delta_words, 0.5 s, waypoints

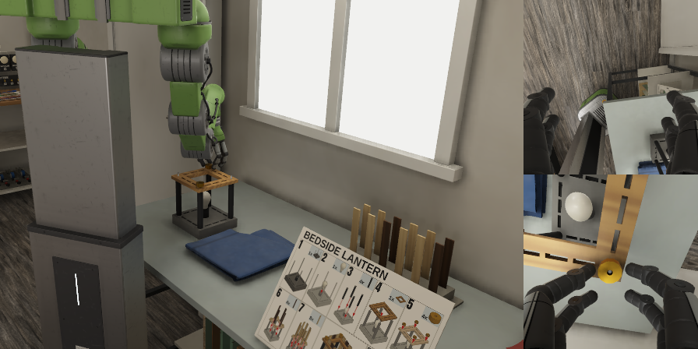R -164 623 1820, 0 100 0, -81 0 58, 34, tips 18 -25 147, 18 25 147, -18 25 146, -18 -25 147. L -669 486 1903, 1 100 0, 85 0 52, 126, tips 18 74 147, 18 -74 147, -18 -74 147, -18 74 147. Base. Camera 826, 1 34 94, 100 -4 0

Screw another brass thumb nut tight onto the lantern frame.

R away 1 tipaway 0 close 10t500505500i500495500m500495500r500505500 L right 0 B500500500
